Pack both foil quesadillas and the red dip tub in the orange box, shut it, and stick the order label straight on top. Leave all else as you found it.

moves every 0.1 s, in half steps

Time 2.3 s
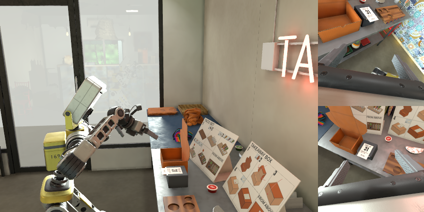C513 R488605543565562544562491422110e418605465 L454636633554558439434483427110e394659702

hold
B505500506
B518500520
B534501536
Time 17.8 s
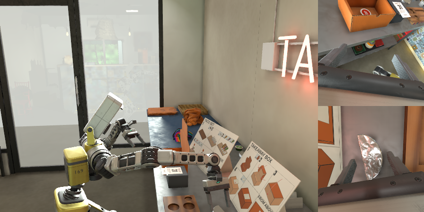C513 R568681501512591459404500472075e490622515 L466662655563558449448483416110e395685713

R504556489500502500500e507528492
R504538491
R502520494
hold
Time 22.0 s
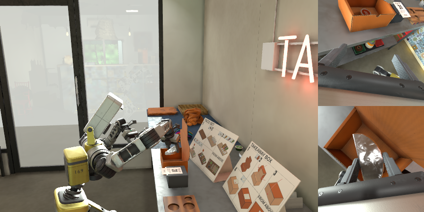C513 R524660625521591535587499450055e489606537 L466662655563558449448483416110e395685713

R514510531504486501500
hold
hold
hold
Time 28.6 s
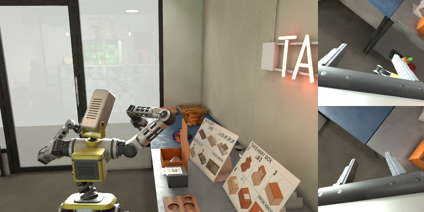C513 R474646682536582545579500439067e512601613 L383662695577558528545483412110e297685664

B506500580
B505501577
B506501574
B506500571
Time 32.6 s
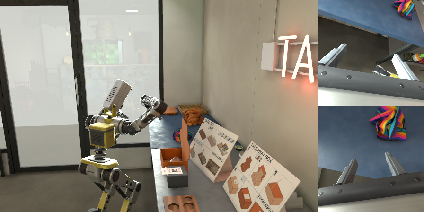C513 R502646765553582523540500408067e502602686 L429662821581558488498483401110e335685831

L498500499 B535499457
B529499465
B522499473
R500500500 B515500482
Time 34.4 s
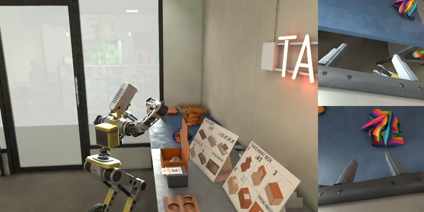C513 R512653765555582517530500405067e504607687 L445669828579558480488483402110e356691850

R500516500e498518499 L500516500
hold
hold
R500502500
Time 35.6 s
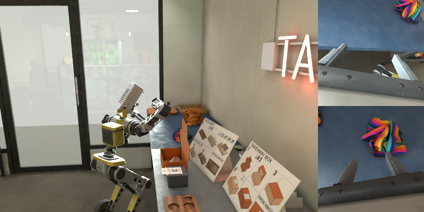C513 R526654769557582512521500402067e510610691 L465670838577558473479483404110e375693866

R501500498 B562497457
B564497455
B563498456
B560498458
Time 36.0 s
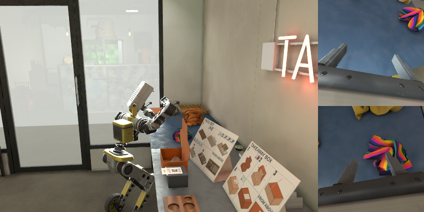C513 R544654773557582505509500400067e520610698 L492670849573558464467483407110e410693890

B554498462
R500500500 B546498467
B535499475
B523500484
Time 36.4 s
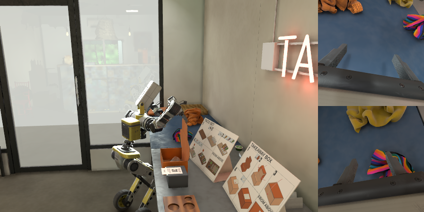C513 R561654775557582499499500400067e528610703 L517670856569558456458483411110e438693904

B511500493
B502500507
L498498499 B499500525
R499500502 L497500501 B499500542
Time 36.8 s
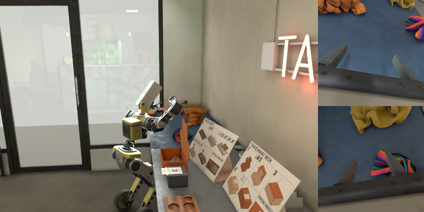C513 R562654778558582500501500400067e532610706 L516670858570558458460483410110e438693905

R500500504 B500500549
L499500502 B501500545
R500500500 B501500529
hold
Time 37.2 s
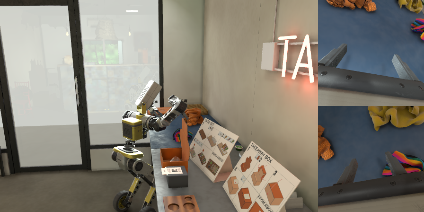C513 R563654792557582508514500401067e542609717 L507670866575558467472483406110e423693902

L501500498
R501500498
hold
hold
hold
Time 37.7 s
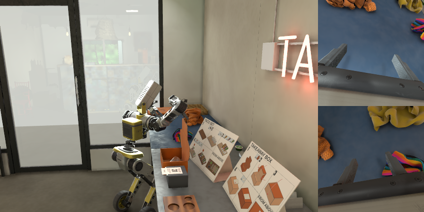C513 R563654792557582508513500401067e542610716 L507670865575558467472483406110e423693902

R517496479500504500521
R537492454500510500500
R559488428500514500500
R575484411501518498500
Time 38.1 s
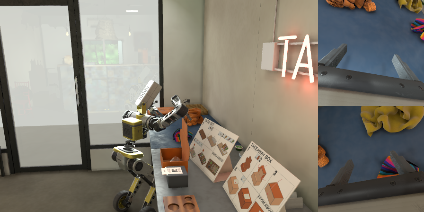C513 R570652783557582504508500400088e543618709 L507670865575558467471483406110e423693902

R583482401501522498500e503578446
R581482398498522499500e482552452
R581482400499522497500e464526459
R581482398499522497500e447498465
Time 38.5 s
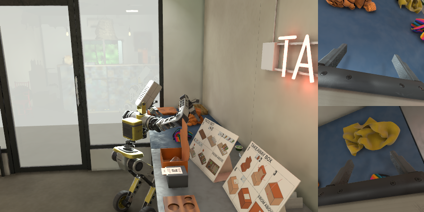C513 R587649762558582496492500400088e541631699 L507670865575558467471483406110e423693902

R582484396497522497500e442480474
R579488393497524497500e458490480
R580494391500524496500e480506486
R580498391498526495500
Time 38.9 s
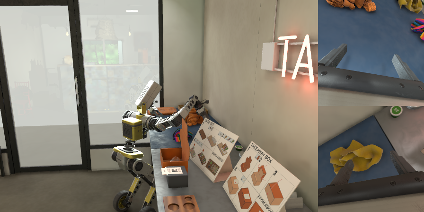C513 R604647740557581486476500403088e533630694 L507670865575558467471483406110e423693902

R576504390496526494500
R574510389496526494500
R572516388498526495500
R570522390496528494500
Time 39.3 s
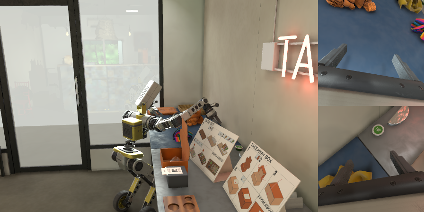C513 R618649719556579475461499408088e534631694 L507670865575558467471483406110e423693902

R566528388495528492500
R564532387495528492500
R562538387495530492500
R559544390495530492500
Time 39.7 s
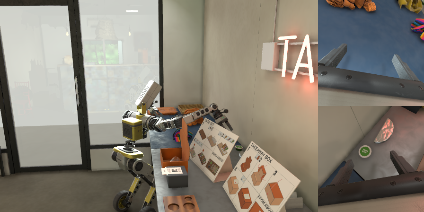C513 R632655696553576462443499418088e539634695 L507670865575558467472483406110e423693902

R556548391493530491500
R552548396493528491500
R541542415493524491500
R529530436494518493500
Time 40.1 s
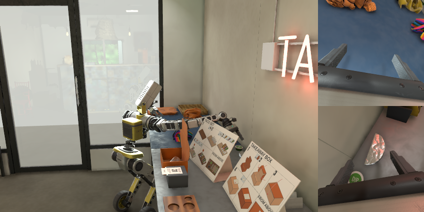C513 R645667672547571448426499433088e548642699 L507670865575558467472483406110e423693902

R515514465
R507504488499504497500
hold
hold
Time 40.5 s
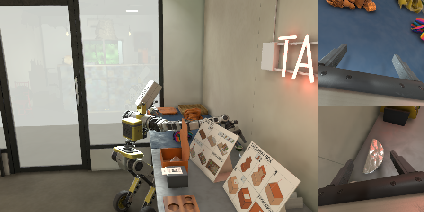C513 R646669668546570445423500436088e550644701 L507670865575558467472483406110e423693902

R508532486
R514564473
R520576471
R517564477e524554511
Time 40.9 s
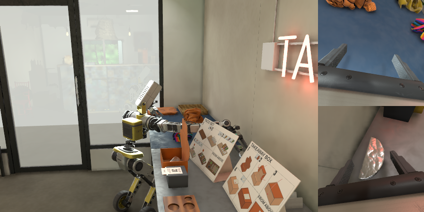C513 R649680663546570445423500436088e553649702 L507670865575558467472483406110e423693902

R512544485e515548512
R507532488e508516507
R505518491e504486506 Le500502500
hold
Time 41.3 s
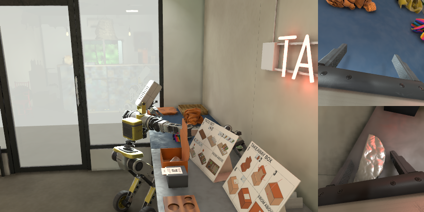C513 R651687661546570445423500436088e555654704 L507670865575558467472483406110e423693902

hold
hold
hold
R500500500500500500463
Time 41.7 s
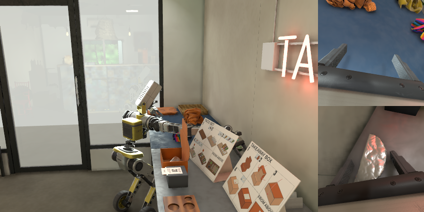C513 R651687661546569445423500436088e555653704 L507670865575558467472483406110e423693902

hold
hold
R500502500
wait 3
R500500500
R500486500
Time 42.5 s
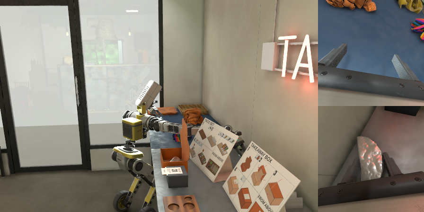C513 R651687661546569445423500436055e555653704 L507670865575558467472483406110e423693902

R499466502
R496426505
R491396514
R487382529500498500500
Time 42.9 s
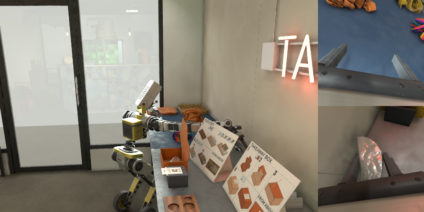C513 R650673662546570445423500436055e555646705 L507670865575558467472483406110e423693902

R486388548500492500500
R483404573500486500500
R482420592500482500500e480482486
R482430604500480500500
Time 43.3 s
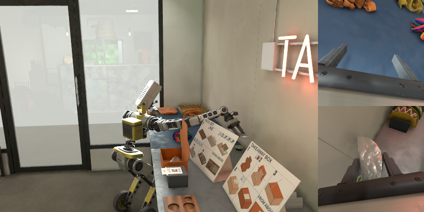C513 R647652677551569449429500429055e551638703 L507670865575558467472483406110e423693902

R480436608500478500500
R477438611500476500500
R475442612500474500500
R466446613502470501500
